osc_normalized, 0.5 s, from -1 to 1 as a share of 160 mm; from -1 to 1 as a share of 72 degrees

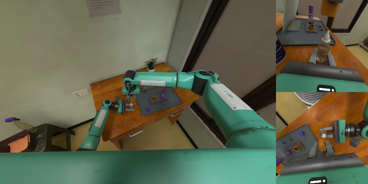R 553 35 158, 0 -1 -100, -3 100 -1, 27. L 549 37 22, 4 -94 -33, -100 -4 -1, 30. Base. Head -1 52. Camera 131 -1 776, 62 -1 -79, -2 -100 0

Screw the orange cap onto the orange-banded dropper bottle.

[-0.025, 0.044, -0.100, 0.002, 0.004, 0.106, 0.64, 0.000, 0.000, 0.000, 0.000, 0.000, 0.000, 0.56, 0.000, 0.000, 0.000, 0.000, 0.000]
